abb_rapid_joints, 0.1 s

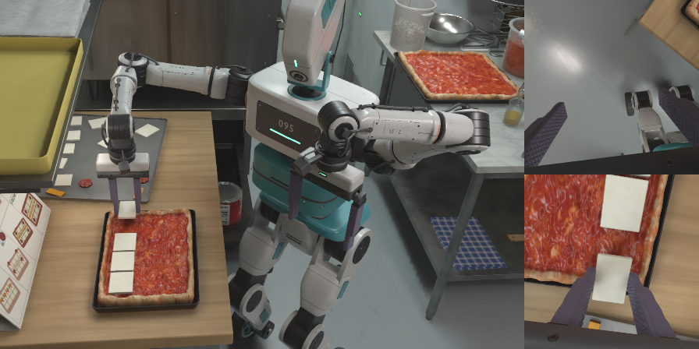R joints 101 54 -98 101 96 -90 2, 463 -273 72, -1 0 -100, 71 -70 0, 45. L joints -25 135 49 94 131 -99 36, 407 287 303, 0 0 -100, 0 -100 0, 128. Torso joints 326. Base. Camera 1241 739 1114, -65 -48 -59, -63 77 7
T_ROB_R: MoveAbsJ [100.5,53.6,-98.3,101.3,96.4,-89.6,1.7], vmax, fine, tool0;
T_ROB_R: g_MoveTo 45.3;
T_ROB_L: MoveAbsJ [-25.0,135.3,48.7,94.3,131.5,-98.7,36.3], vmax, fine, tool0;
T_ROB_L: g_MoveTo 128.0;
Set_torso [325.6];
Set_base [0.0,0.0,0.0];

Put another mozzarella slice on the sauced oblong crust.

T_ROB_R: MoveAbsJ [99.5,50.0,-99.1,97.8,95.9,-87.4,1.2], vmax, fine, tool0;
T_ROB_R: g_MoveTo 44.0;
T_ROB_L: MoveAbsJ [-25.0,135.3,48.7,94.2,131.6,-98.7,36.3], vmax, fine, tool0;
